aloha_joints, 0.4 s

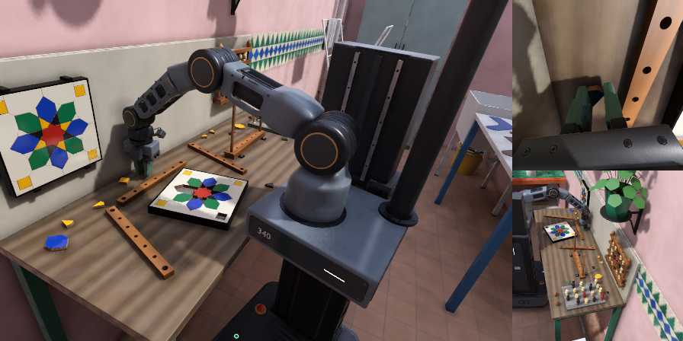R joints 83 66 64 0 50 70, 134 -579 32, 0 -1 -100, -46 89 -1, 19. Torso joints 552. Base. Camera 616 210 561, -71 -49 -50, -61 79 10
[1.445, 1.160, 1.109, 0.003, 0.866, 1.216, 0.20, 0.552, 0.000, 0.000, 0.000]

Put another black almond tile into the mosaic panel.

[1.435, 0.890, 1.580, 0.004, 0.664, 1.233, 0.00, 0.552, 0.000, 0.000, 0.000]
